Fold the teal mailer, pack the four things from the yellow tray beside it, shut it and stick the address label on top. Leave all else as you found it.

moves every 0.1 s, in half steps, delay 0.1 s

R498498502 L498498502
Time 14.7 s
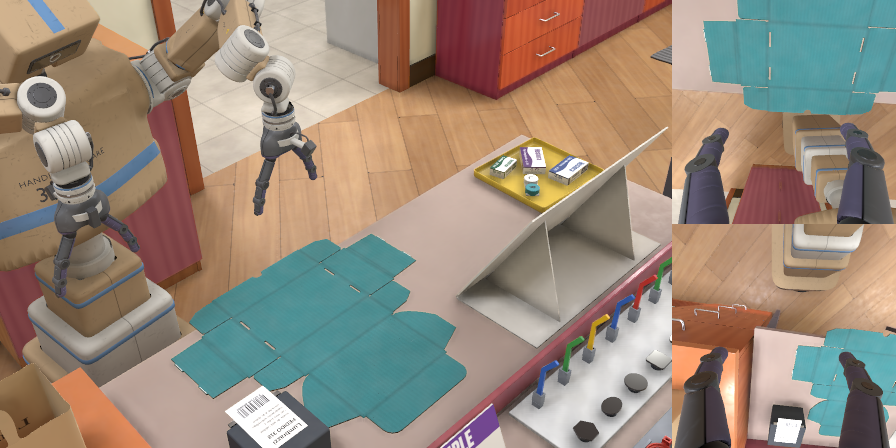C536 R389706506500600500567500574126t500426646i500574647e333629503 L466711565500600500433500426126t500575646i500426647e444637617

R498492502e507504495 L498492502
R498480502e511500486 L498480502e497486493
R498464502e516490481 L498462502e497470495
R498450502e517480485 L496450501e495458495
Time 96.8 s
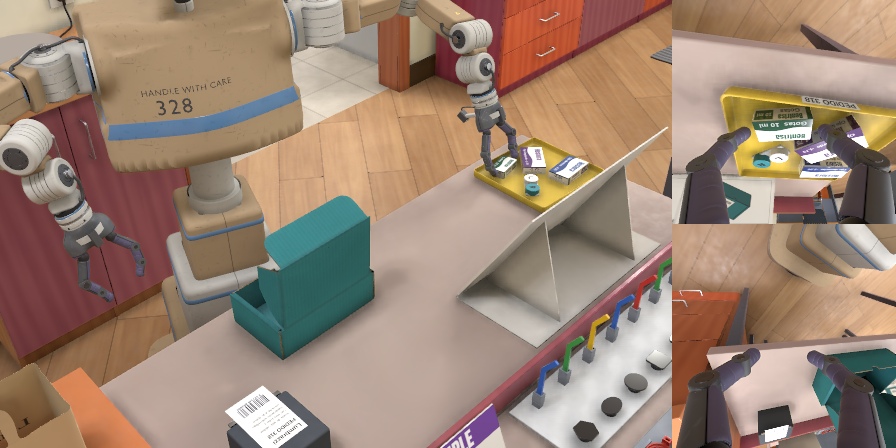C536 R390731525534594496570478568054t500464646i500535647e315662538 L587753647530592475563500578078t500548646i500453647e534667703

hold
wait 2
L498498502
hold
hold
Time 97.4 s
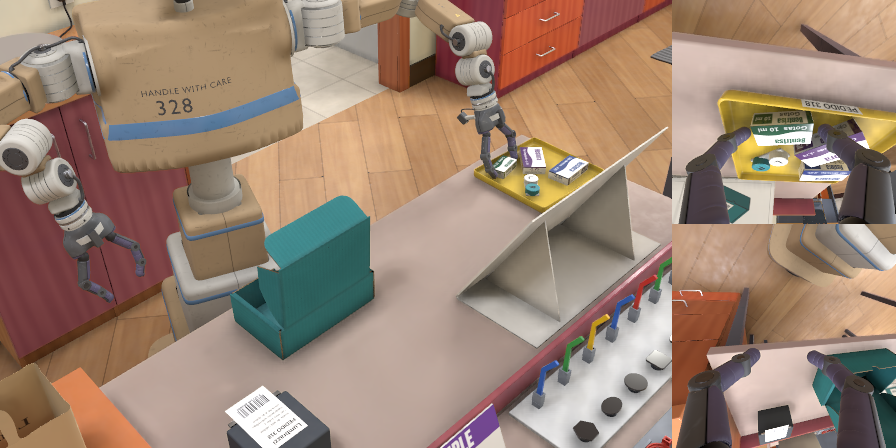C536 R390731525534594496570478568054t500464646i500535647e315662538 L587754647530592475563500578078t500548646i500453647e534667703

L498496502
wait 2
Lt500496500i500505500
hold
Lt500496500i500505500
Lt500496500i500505500
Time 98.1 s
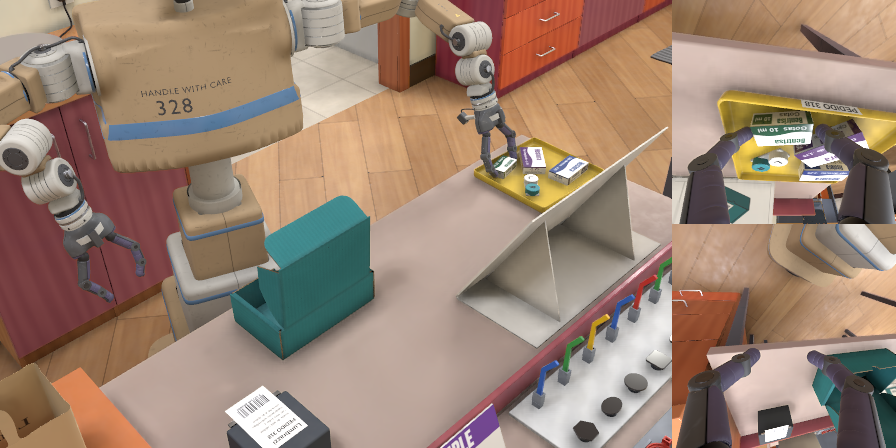C536 R390731525534594496570478568054t500464646i500535647e315662538 L587754647530592475563500578070t500544646i500457647e534667703

Lt500495500i500505500
Lt500495500i500505500
Lt500495500i500505500
Lt500498500i500503499
Lt500495500i500509499
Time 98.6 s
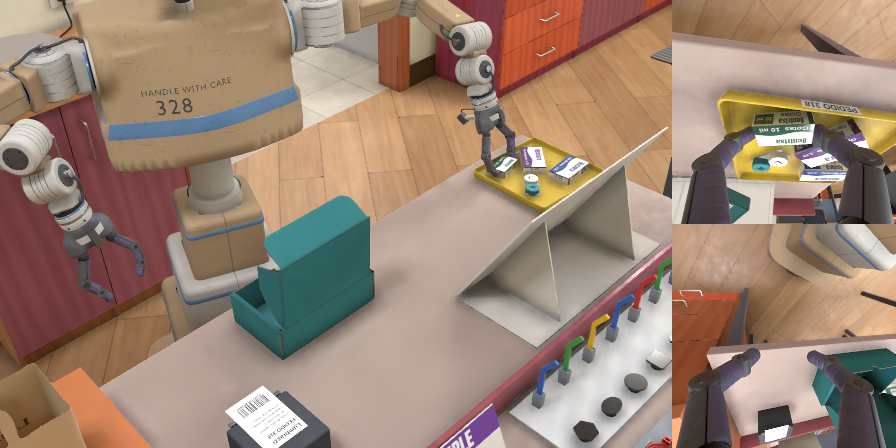C536 R390731525534594496570478568054t500464646i500535647e315662538 L587754647530592475563500578062t500540646i500461647e534667703

Lt500491499i500515498
L498492502t500490499i500516498
L498482502t500488498i500516497
L498464502e495498505
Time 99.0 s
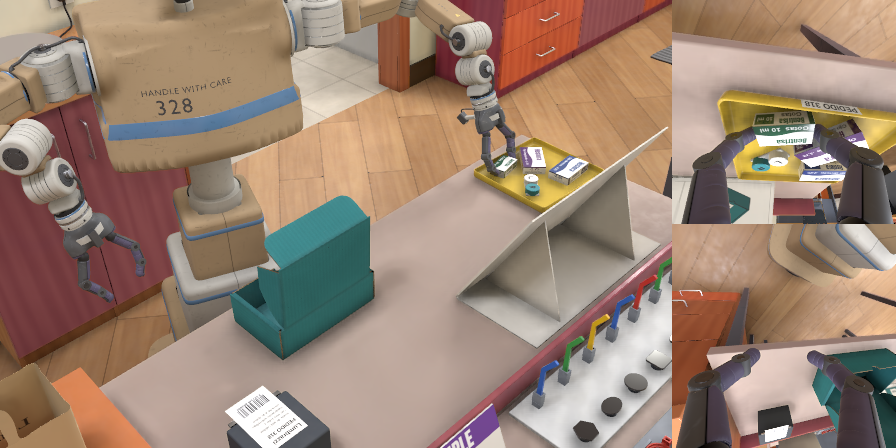C536 R390731525534594496570478568054t500464646i500535647e315662538 L587753647530592475563500578059t500539646i500463647e533667703

L498440502
L498440502i500516497
L498464502
hold
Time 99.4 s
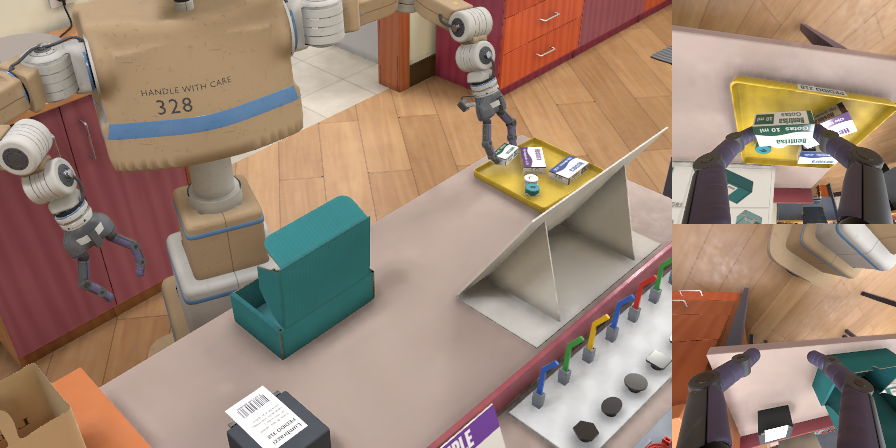C536 R390731525534594496570478568054t500464646i500535647e315661538 L587744647530592475563500578059t500539646i500463647e532665705

hold
hold
L470476459500502500500
L444456416
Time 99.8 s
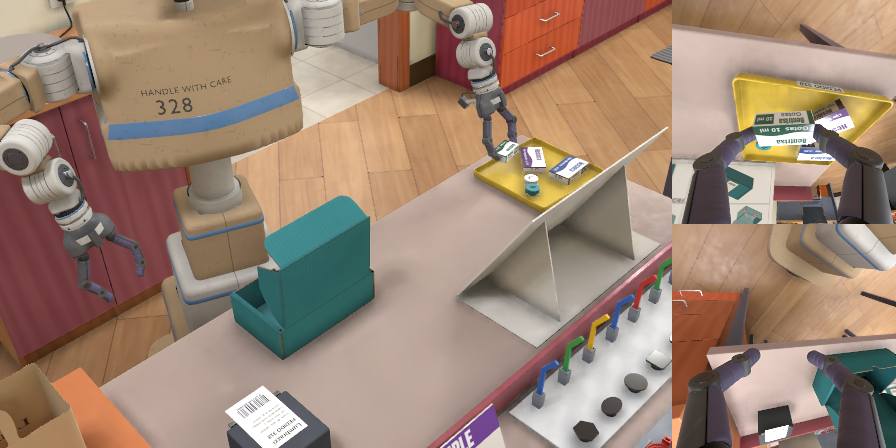C536 R390731525534594496570478568054t500464646i500535647e315662538 L587743646530592475563500578059t500539646i500463647e533665704

L429458393500504500500
L429474391500504500500e557494433
L432484389500504500500e567496416
L434488388e568498394
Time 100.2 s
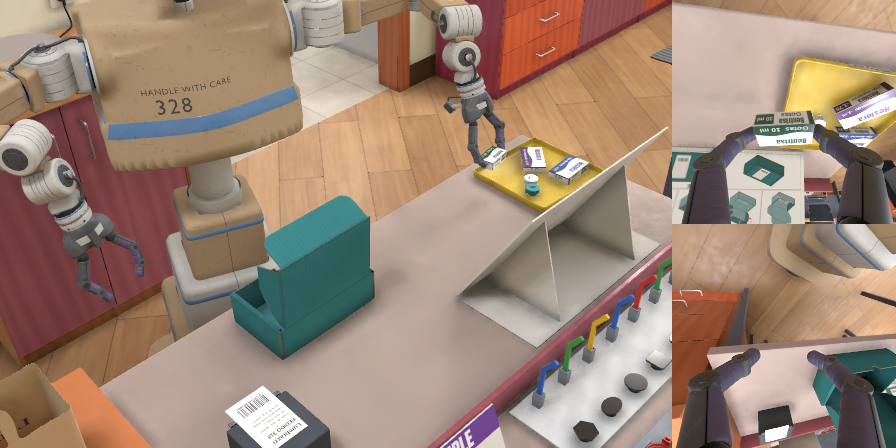C536 R390731525534594496570478567054t500464646i500535647e315662538 L573736624530592475565500576059t500539646i500463647e544663691

L433490385500504502500
L433490383
L424490388500504502500
L418490397
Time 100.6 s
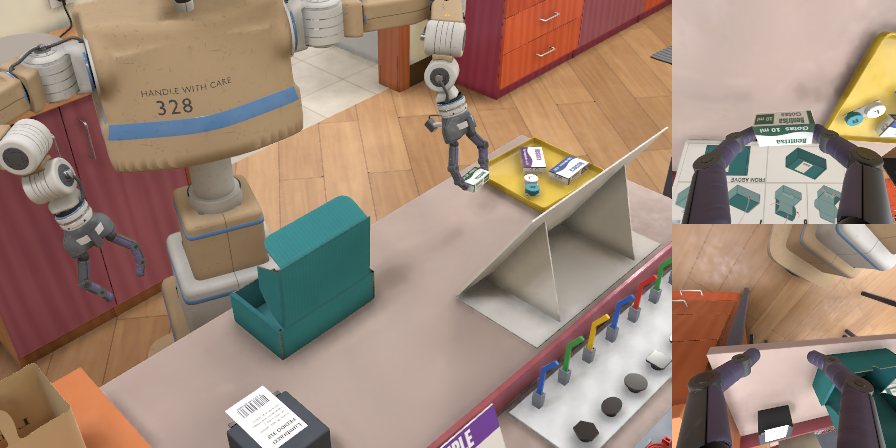C536 R390731525534594496570478568054t500464646i500535647e315662538 L561735604529592474566500575059t500539646i500463647e554661671

Re500502500 L411490401498504500500e508470340
L404490406498504500500e487448333
L396486414500504500500e462426332
L387488427e439422338
